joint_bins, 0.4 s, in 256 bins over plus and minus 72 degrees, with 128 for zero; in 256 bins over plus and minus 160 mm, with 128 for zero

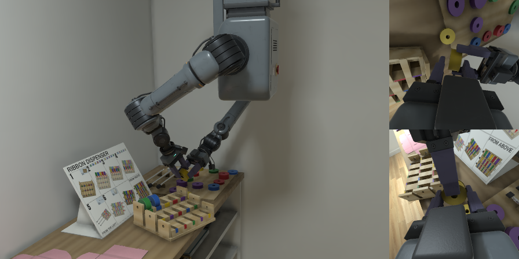R joints 3 65 -64 107 -1 9 31, 319 -182 136, 41 74 -53, 87 -48 0, 56. L joints 57 3 -95 75 -54 -4 125, 330 -161 151, -26 -46 -85, -41 -75 52, 44. Torso joints 761. Base. Camera -230 1409 677, 29 -94 -20, -96 -29 -3

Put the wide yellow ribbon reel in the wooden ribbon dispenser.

128 128 128 128 128 128 128 126 128 128 128 128 128 128 128 0 128 128 128 128
